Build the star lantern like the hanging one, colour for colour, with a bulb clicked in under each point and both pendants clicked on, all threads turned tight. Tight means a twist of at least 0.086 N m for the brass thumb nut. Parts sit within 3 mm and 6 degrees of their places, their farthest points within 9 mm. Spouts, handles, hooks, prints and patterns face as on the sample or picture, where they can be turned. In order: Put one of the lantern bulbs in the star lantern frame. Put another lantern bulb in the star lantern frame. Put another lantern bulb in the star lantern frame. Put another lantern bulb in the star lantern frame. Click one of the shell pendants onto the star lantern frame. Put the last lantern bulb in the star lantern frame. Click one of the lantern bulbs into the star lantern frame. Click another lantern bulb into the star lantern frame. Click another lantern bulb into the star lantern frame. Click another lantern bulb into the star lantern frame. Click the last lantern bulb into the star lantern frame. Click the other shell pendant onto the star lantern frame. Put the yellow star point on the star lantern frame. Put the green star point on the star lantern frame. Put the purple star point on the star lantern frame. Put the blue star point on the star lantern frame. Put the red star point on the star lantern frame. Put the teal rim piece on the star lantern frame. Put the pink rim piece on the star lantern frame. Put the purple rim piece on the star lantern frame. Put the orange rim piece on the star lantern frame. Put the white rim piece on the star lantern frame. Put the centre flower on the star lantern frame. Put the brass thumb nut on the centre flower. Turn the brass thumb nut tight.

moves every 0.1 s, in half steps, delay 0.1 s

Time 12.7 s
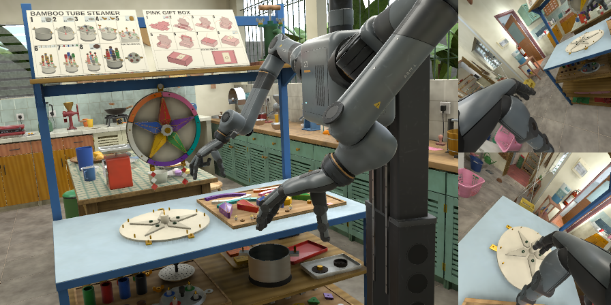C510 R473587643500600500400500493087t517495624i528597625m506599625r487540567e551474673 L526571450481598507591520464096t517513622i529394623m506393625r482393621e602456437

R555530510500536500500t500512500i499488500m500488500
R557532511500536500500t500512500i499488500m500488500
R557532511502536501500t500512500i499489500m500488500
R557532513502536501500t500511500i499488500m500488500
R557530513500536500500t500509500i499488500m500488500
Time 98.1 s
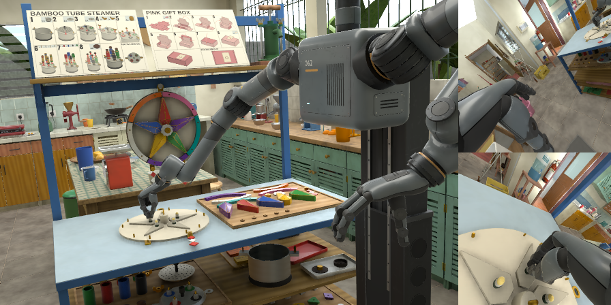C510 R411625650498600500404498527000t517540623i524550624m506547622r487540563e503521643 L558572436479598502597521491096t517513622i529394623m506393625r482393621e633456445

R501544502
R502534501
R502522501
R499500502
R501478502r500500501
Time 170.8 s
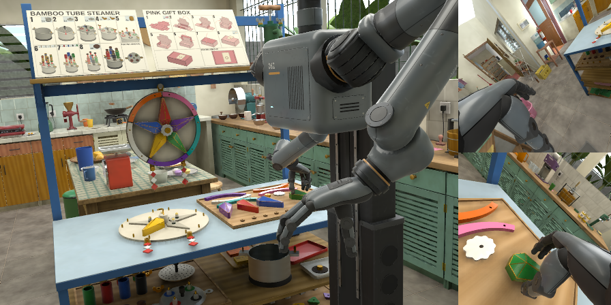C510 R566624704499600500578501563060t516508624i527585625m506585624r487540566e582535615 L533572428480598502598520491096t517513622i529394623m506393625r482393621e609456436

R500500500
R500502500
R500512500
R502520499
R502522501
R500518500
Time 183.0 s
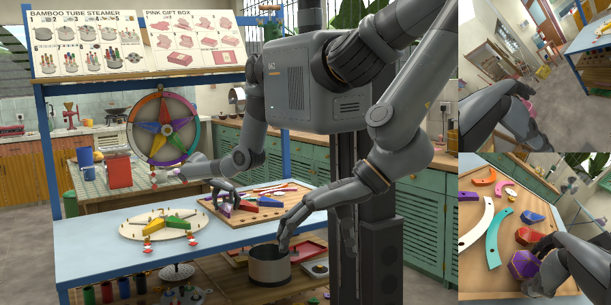C510 R485629672499600500600501498058t517509623i527584624m506583624r487540567e510563600 L533571428480598502598520491096t517513622i529394623m506393625r482393621e609456437

hold
Rt500504500i500497500m500498500
Rt500506500i499495500m500495500
Ri499495500
Rt500505500i500495500m500496500
Rt500504500i500495500m500496500
Rt500504500m500496500
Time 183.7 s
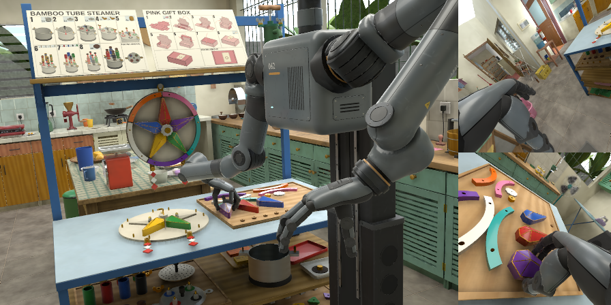C510 R485629672499600500600501498048t517515623i526579625m506579624r487540567e510563600 L533571428480598502598520491096t517513622i529394623m506393625r482393621e609456437

Rt500499500i500501500m500496500
Rt500500501i500499500m500501500
Rt500507500i500496500m500498500r500500499
Rt501516498i499493499m500495499r500500497
Rt501520496i499490498m500492498
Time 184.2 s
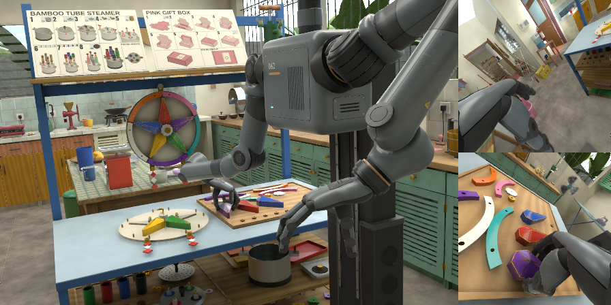C510 R485629672499600500600501498045t517515624i526577625m506576624r487540567e510563600 L533572428480598502598520491096t517513622i529394623m506393625r482393621e609456437

Rr500500497
Rt502518497i499488499m500490498r500500497
Rr500500497
R500498500m500491498r500500497
Ri499489498r500500497
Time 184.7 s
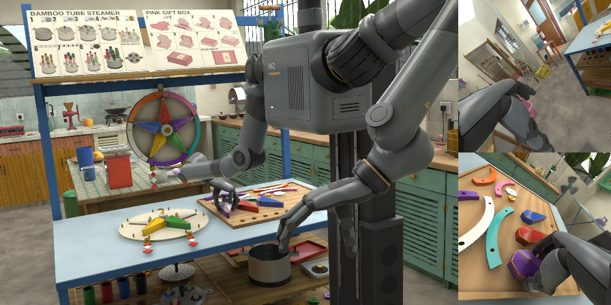C510 R485629672499600500600501498042t517517624i526576625m506574624r487540561e510563600 L533571428480598502598520491096t517513622i529394623m506393625r482393621e609456437

R500498500
R500486500t502519496r500501497
R500470500
R500446500
R498426499500498500500r500501499
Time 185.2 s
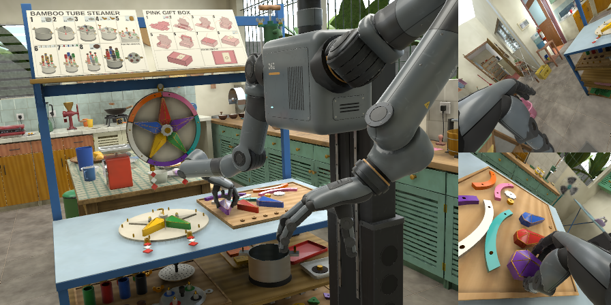C510 R485624672499600500600501498042t517517624i526576625m506574624r487541557e510563600 L532571428480598502598520491096t517513622i529394623m506393625r482393621e609456437

R490428497500490500500
R485442495501480498500
R477466493499472498500
R471486491498466499500
R469498491500462500500
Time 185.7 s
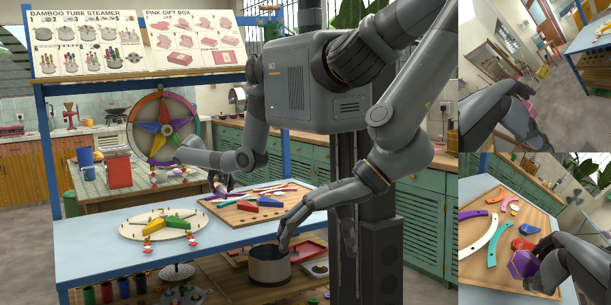C510 R481609671499600500599501515042t517517624i526576625m506574624r487542557e512564598 L533572428480598502598520491096t517513622i529394623m506393625r482393621e609456437

R471502491500462500500
R469500493500462500500
R469500491500462500500
R471500491500464500500
R471500491500464500500
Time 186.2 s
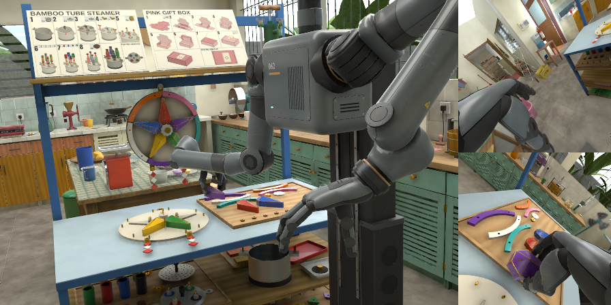C510 R473609668500600500587500549042t517517624i526576625m506574624r487542557e517565595 L533572428480598502598520491096t517513622i529394623m506393625r482393621e609456437

R469500493499462502500
R469502491499462502500
R471500491500462500500
R471500491500462500500
R469500491499464502500
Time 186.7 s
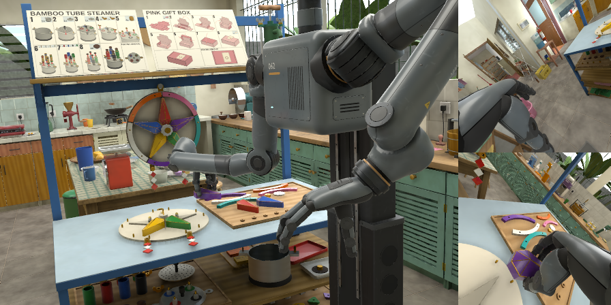C510 R465609666500600500564500577042t517517624i526576625m506574624r487542557e522566595 L533572428480598502598520491096t517513622i529394623m506393625r482393621e609456437

R469500491499464502500
R471500493500462500500
R471500493500462500500
R469500491502462501500e521498513
R469498491502464501500e532494533
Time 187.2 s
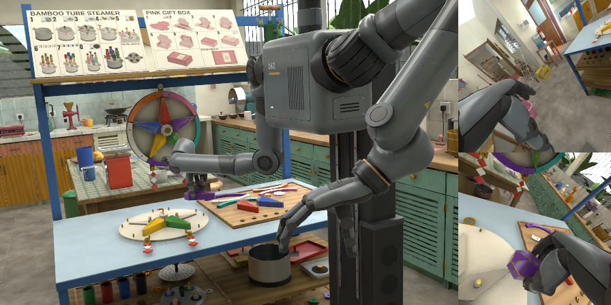C510 R456609664500600499534500594042t517517624i526576625m506574624r487542557e526566596 L533572428480598502598520491096t517513622i529394623m506393625r482393621e609456437

R471498493499464502500e536488553
R471500493498462501500e536484561
R471502491498462499500e530482555
R471500491500462500500e520486537
R469500491499464502500e513490525
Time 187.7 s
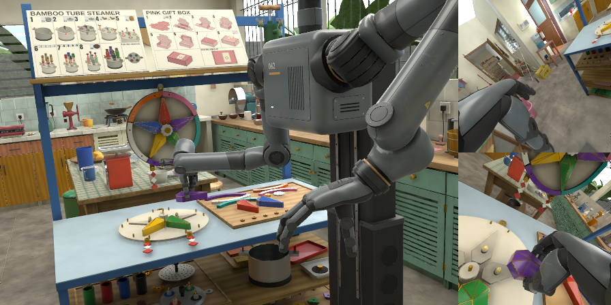C510 R448609661501600500498500600042t517517624i526576625m506574624r487542557e535562608 L533571428480598502598520491096t517513622i529394623m506393625r482393621e609456437

R469500491499464502500
R471502491499464502500
R473508494500466500500
R479526494500472500500
R487540496499482502500
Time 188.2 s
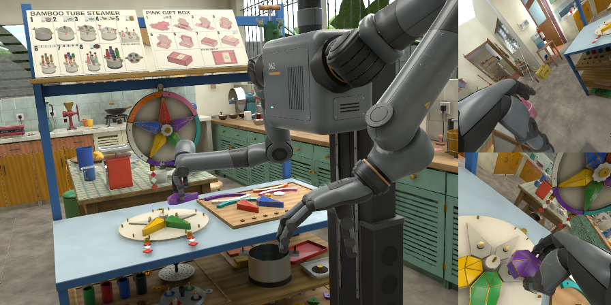C510 R440611659500600500466500594042t517517624i526576625m506574624r487542557e537560614 L533572428480598502598520491096t517513622i529394623m506393625r482393621e609456437

R494536498499492502500
R498524499
R500512500500500500500
hold
hold
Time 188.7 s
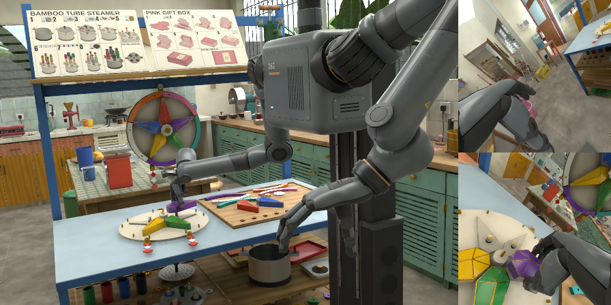C510 R439618659500600500460500592042t517517624i526576625m506574624r487542557e537560614 L533572428480598502598520491096t517513622i529394623m506393625r482393621e609456437

R499508504499498502500
R500518506
R500526506
R499530502
R500532500
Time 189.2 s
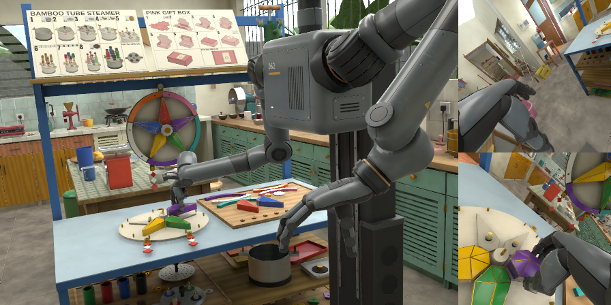C510 R439622660499600500459500591042t517517624i526576625m506574624r487542557e536560614 L533571428480598502598520491096t517513622i529394623m506393625r482393621e609456437

R500528500
R500520500
R500514500
R500508500
R500504500
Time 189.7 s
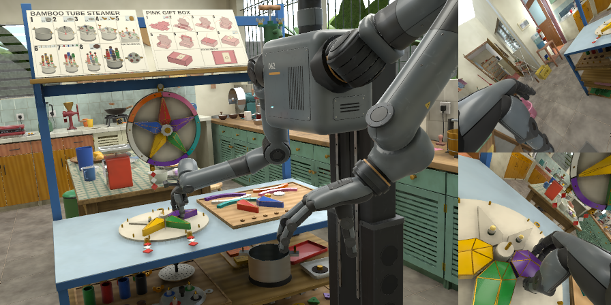C510 R439628659499600500459500591042t517516623i526575625m506574624r487542557e535561613 L533572427480598502598520491096t517513622i529394623m506393625r482393621e609456437

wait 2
Rt501510499i500495499m500496499
R500502500t501500500i500499500m500499500
Rt500499500i500501500m500501500
Rt500499500i500502500m500502500
Rt500499500i500503500m500503500
Rt500498500i500503500m500503500
Rt500493500i501507500m500508500r500499504
Rt500495500r500498506
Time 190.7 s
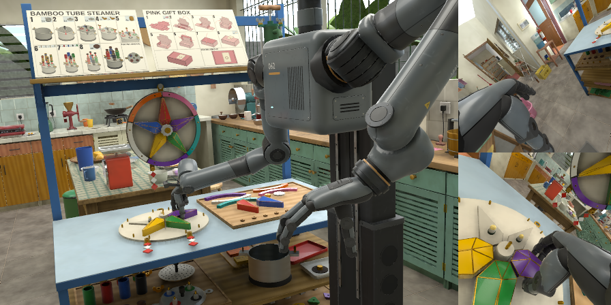C510 R439628659499600500459500591048t517514624i526579625m506577624r487542557e535561613 L533572428480598502598520491096t517513622i529394623m506393625r482393621e609456437

Rm500506500r500499508
Ri500501500
Rr500500504
R500498500
R500492500
